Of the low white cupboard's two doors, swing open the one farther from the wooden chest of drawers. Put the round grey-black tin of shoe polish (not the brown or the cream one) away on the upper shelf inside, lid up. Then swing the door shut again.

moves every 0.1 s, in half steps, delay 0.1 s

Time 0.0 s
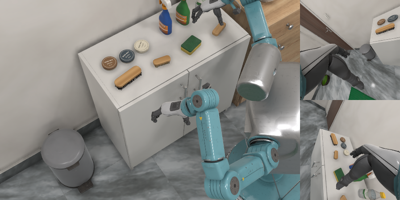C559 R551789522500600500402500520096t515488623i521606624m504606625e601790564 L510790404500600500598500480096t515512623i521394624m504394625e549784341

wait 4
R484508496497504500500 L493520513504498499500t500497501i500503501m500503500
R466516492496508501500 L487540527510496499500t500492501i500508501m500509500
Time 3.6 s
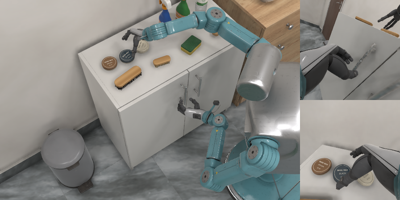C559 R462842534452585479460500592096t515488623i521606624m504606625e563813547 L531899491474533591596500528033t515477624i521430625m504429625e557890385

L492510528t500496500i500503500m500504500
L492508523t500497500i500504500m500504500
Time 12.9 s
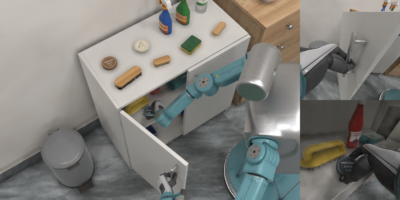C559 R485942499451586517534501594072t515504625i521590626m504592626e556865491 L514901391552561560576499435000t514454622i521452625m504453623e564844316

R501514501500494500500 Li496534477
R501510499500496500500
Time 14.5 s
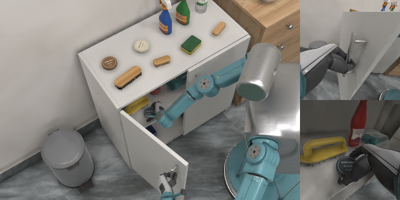C559 R485945499450585515530500595088t515496625i521598626m505599626e557867490 L514901391552561560576499435000t514454622i521452625m504453623e564844316

R500498500m499503500 Lt516466478
R500484497499504499500m500496500 Li496535476
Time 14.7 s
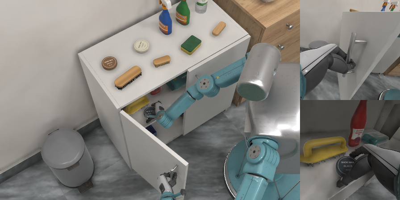C559 R485945499450585515530500595096t516492624i521600626m504608625e557867490 L514901391552561560576499435000t514454622i521452625m504453623e564844316

R499466493497508494500
R497444483496510487500m500495500
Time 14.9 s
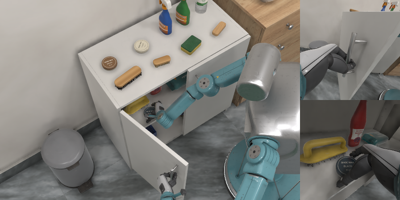C559 R485944498451586515531501595096t516491624i521602625m504607625e556866491 L514901391552561560576499435000t514454622i521452625m504453623e564844316

R497428475494508480500
R499414465492504475500
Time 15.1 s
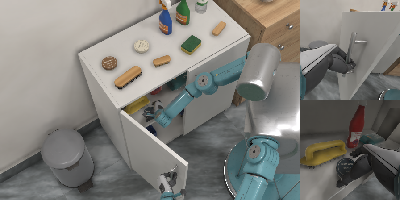C559 R485937496457589516535501594096t516491624i521602625m504603625e553860492 L514901391552561560576499435000t514454622i521452625m504453623e564844316

R501408456490498473500
R504408451490490473500
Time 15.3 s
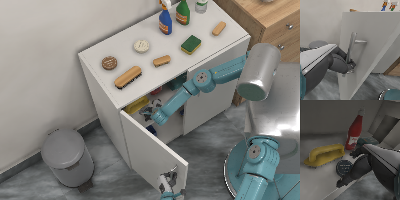C559 R485930493463592514536500593096t516491624i521602625m504603625e552858493 L514901391552561560576499435000t514454622i521452625m504453623e564844316

R511410449492484475500
R523412452496480482500
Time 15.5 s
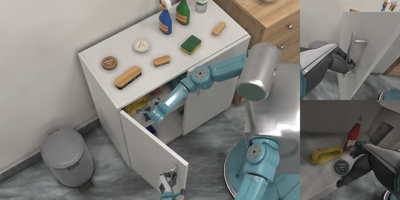C559 R485920488472595509533501594096t516491624i521602625m504603625e549852494 L514901391552561560576499435000t514454622i521452625m504453623e564844316

R533412453499478490500
R544414459499476499500
